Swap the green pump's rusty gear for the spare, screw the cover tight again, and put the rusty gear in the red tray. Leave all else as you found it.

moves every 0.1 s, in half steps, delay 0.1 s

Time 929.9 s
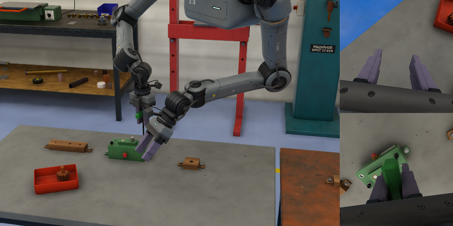C524 R472706682500600500578500438022e452616752 L475699605443578473458500591052e591640641

R500494500500532500500
R500490500500506500500
R500490500500478500500
R500494500500454500500e485488494
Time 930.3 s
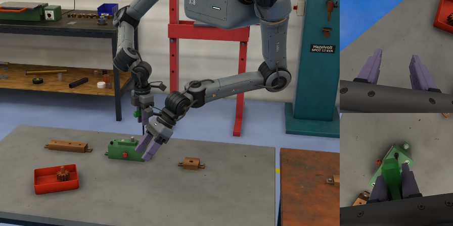C524 R472705682500600500558500419022e453617752 L475699605443577473458500591052e591640641

R498496499500426500500
R498498499500404500500
R500500500500396500500
R500500500500394500500
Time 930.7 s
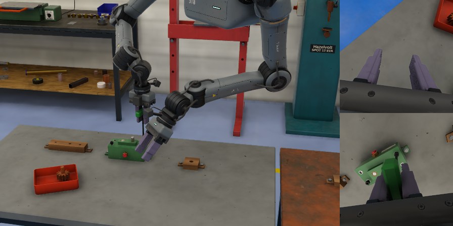C524 R472704682500600500592500460022e450614751 L475699605443577473458500591052e591639641

R499498502500394500500
R500498500500394500500
R500500500500396500500e479484488
R500500500500394500500
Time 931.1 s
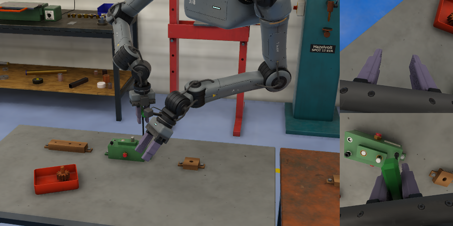C524 R472704682500600500592500539022e447612749 L475699605443577473458500591052e591639641

R498498499500394500500
R500500500500394500500
R500500500500394500500
R500498500500394500500
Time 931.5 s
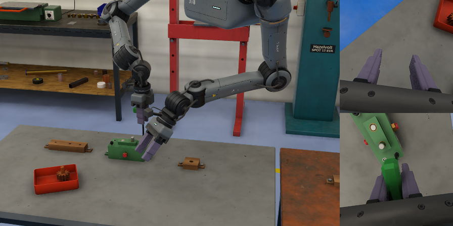C524 R472704682500600500535500594022e443609747 L475699605443577473458500591052e591639641

R501498498500394500500
R501500498500394500500e483486485
R500500500500394500500
R498498499500396500500
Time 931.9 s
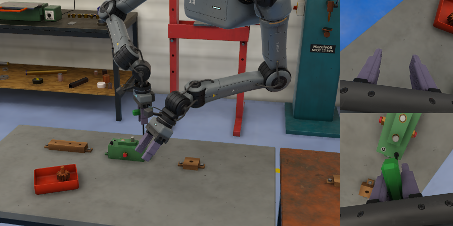C524 R472704682500600500455500589022e439606744 L475700605443577473458500591052e591639641

R500498500500396500500
R500500500500394500500
R502500501501394498500
R500500500501394498500e482482483
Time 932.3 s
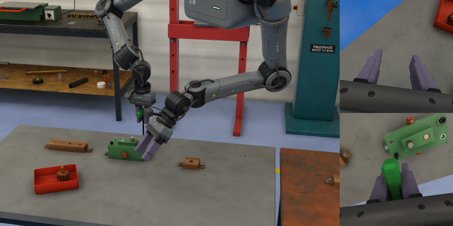C524 R472704682500600500404500529022e437603741 L475699605443577473458500591052e591639641

R498498499500394500500
R500498500500394500500
R502500501500394500500
R500500500500398500500
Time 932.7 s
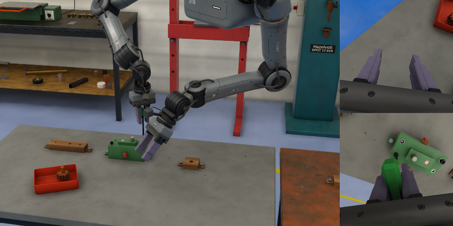C524 R472704682500600500413500450022e433600737 L475699605443577473458500591052e591639641

R500498500500418500500
R500498500498442499500
R500504500500468500500
R500508500
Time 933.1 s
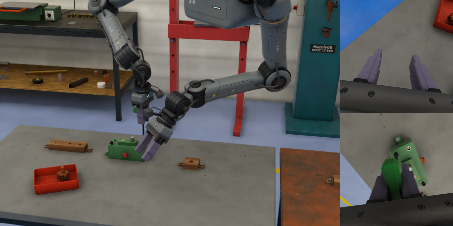C524 R472704682500600500459500409022e431597734 L475699605443577473458500591052e591639641

R501508498
R499506502
hold
R500500500500500500500
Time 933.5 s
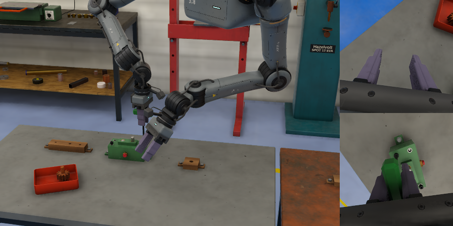C524 R472706682500600500463500407022e431598734 L475699605443577473458500591052e591639641

hold
hold
R500500500500522500500
R500500500500546500500e502504508
R498500499500574500500
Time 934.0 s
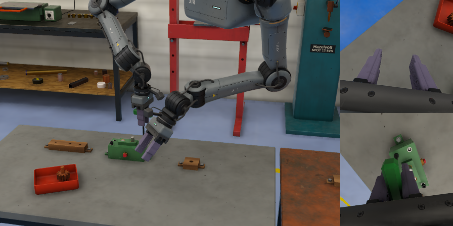C524 R473706682500600500453500412022e432598734 L475699605443577473458500591052e591639641

R498500499500596500500
R500500500500606500500
R500500500499608502500
R500500500499608502500
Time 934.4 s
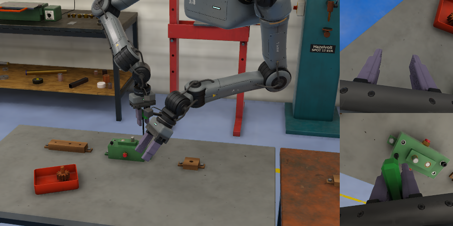C524 R472706682500600500406500466022e434601737 L475699605443577473458500591052e591639641

R498500499500608500500e511510516
R498500499500608500500
R500500500500608500500
R500500500499608502500
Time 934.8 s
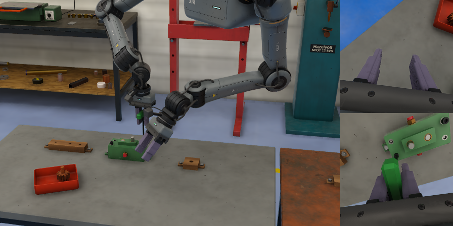C524 R472706682500600501412500547022e437604741 L475699605443578473458500591052e591639641

R500500500499608502500
R498500499500606500500
R498500499500608500500
R500500500500608500500e512510512
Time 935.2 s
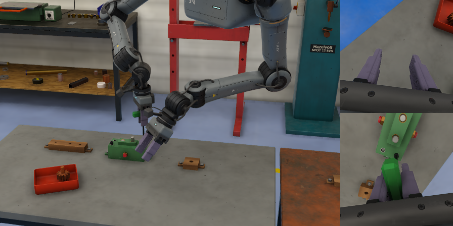C524 R472706682500600500475500597022e441608745 L475699605443578473458500591052e591639640

R500500500499608502500
R500500500500608500500
R498500499500606500500
R498500499500606500500
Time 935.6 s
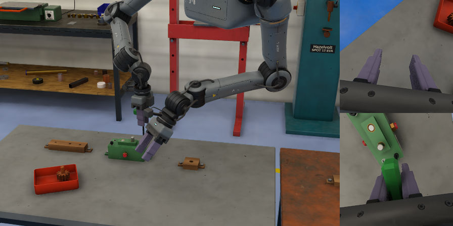C524 R472706682500600500554500584022e445610748 L475699605443578473458500591052e591639641

R500500500500608500500
R500500500499608502500e515510509
R500500500499608502500
R498500499500608500500
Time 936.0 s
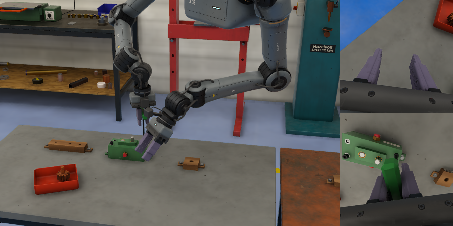C524 R472706682500600500599500517022e449613750 L475699605443578473458500591052e591639641

R498500499500606500500
R500500500500588500500
R500500500500568500500
R500500500500556500500
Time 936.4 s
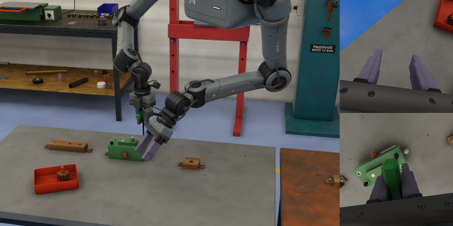C524 R472706682500600500585500448022e453616752 L475699605443578473458500591052e591639641

R500500500500552500500
R500500500500540500500
R500500500500526500500
R500500500500522500500
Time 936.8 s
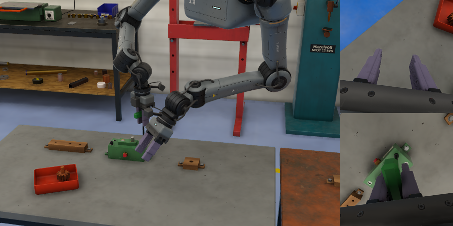C524 R472706682500600500566500425022e455618753 L475699605443577473458500591052e591639641

R500500500500522500500e498498499
R500500500500522500500
R500500500500522500500
R500500500500522500500
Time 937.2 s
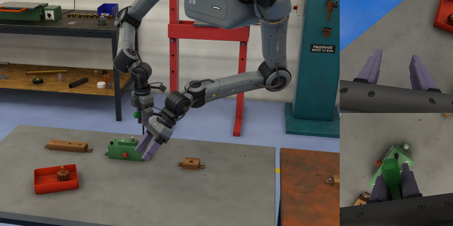C524 R472706682500600500555500417022e455618753 L475699605443577473458500591052e591639641

R500500500500522500500
R500500500500500500500
hold
hold
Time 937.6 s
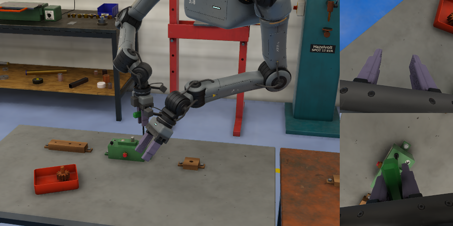C524 R472706682500600500552500414022e456618753 L475699605443577473458500591052e591639641

hold
hold
R500496500
R500486500
R500474500500496500500
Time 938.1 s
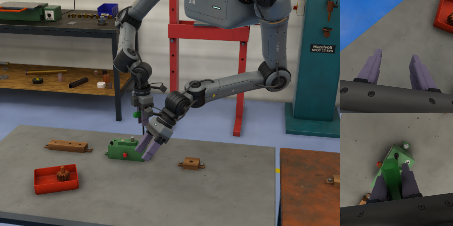C524 R472706682500600500552500414022e456618753 L475699605443577473458500591052e591639641

R500466500500476500500
R498464499500450500500e460472485
R491466499500420500500e435450476
R479468499500398500500e439446478
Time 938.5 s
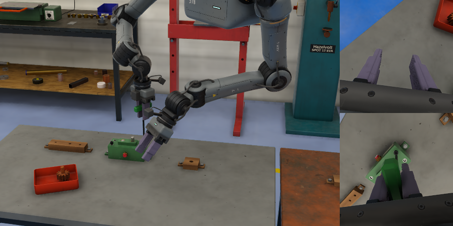C524 R472698682500600500573500432022e451615751 L475699605443577473458500591052e591639641

R475480499501388498500e460460485
R470490499501386498500
R467496497500386500500
R464498497499386502500
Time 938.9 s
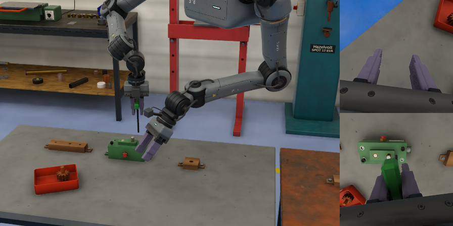C524 R466695682500600500599500511022e441606748 L475699605443577473458500591052e591639641

R464500497500386500500
R465500496500386500500
R467500497500386500500
R466498498500386500500e484478495
